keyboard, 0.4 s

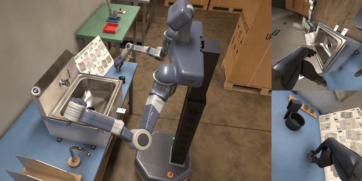R -143 1151 1498, -15 97 21, -80 0 -60, 1, tips 14 34 124, 16 56 125, 6 44 68, -10 40 60, -21 39 55. L -289 789 650, -52 84 16, -30 0 -95, 96, tips 15 12 123, 21 -106 124, 4 -106 125, -13 -107 122, -28 -104 102. Base. Camera 1927, 1 69 72, 100 -2 0

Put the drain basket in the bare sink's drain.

R> a2 r40 s9 q1 x1 middle 0 0 -3 ring 0 0 -1 little -1 1 -2
